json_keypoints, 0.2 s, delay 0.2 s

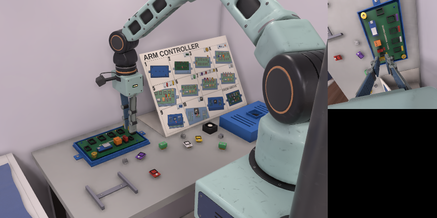R 612 -10 73, -1 0 -100, 100 -1 -1, 20. Base. Camera -210 448 598, 72 -52 -45, -59 -81 -1
{"arm": {"points": [613.0, -9.6, 192.6, 592.0, -9.4, 72.7, 631.7, -9.7, 72.4]}, "base": [0.0, 0.0, 0.000]}

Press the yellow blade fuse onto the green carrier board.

{"arm": {"points": [613.9, -9.2, 181.1, 603.4, -9.2, 61.2, 623.4, -9.3, 61.1]}, "base": [0.1, 0.0, 0.000]}
